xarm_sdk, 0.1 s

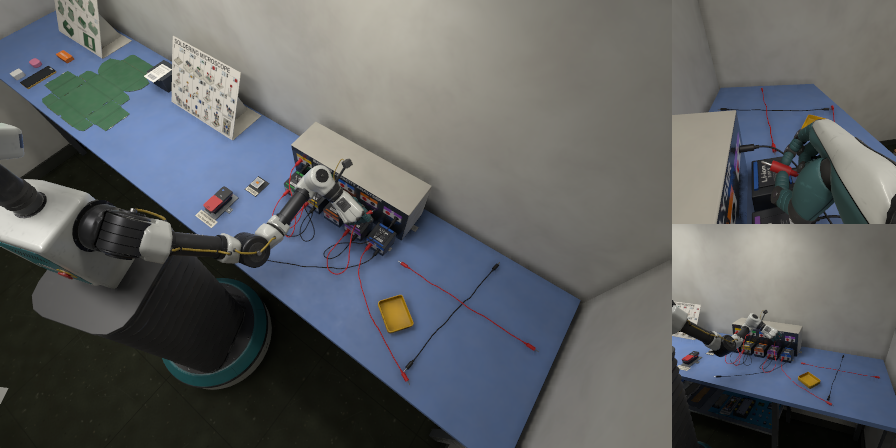R 408 -686 157, 29 -53 -80, -75 -64 15, 1, tips 18 34 107, 19 55 108, 6 44 63, -10 42 56, -22 42 51. Base. Camera -202 -784 1207, 46 16 -87, 29 -96 -3
arm.set_servo_cartesian([408.5, -685.9, 157.4, 169.4, -35.7, -43.4])
arm.set_gripper_position(6)
arm.move_thumb(17.7, 34.0, 106.6)
arm.move_index(19.1, 55.0, 108.2)
arm.move_middle(6.4, 44.4, 63.2)
arm.move_ring(-9.6, 42.2, 56.3)
arm.move_little(-21.9, 42.3, 51.2)
base.move(0.0, 0.0, 0.0)

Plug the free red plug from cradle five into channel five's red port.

arm.set_servo_cartesian([395.6, -708.9, 142.4, 163.0, -28.8, -28.5])
arm.set_gripper_position(1)
arm.move_thumb(19.3, 51.3, 96.7)
arm.move_index(21.5, 39.5, 97.8)
arm.move_middle(6.4, 44.5, 63.2)
arm.move_ring(-9.6, 41.7, 56.9)
arm.move_little(-21.6, 42.3, 51.1)
base.move(0.1, 0.1, 0.0)
